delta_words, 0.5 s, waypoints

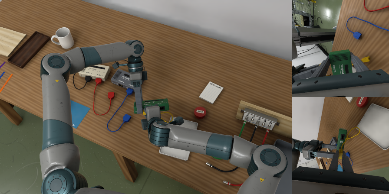R -109 1107 643, -24 66 71, 3 74 -67, 14. L -145 1160 701, 3 75 -66, -6 66 75, 77. Camera 2090, -9 84 54, 99 10 0

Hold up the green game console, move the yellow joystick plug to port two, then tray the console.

R right 38 up 5 near 4 tipaway 0 close 14 L up 3 near 3 cw 1 tipright 1 close 10
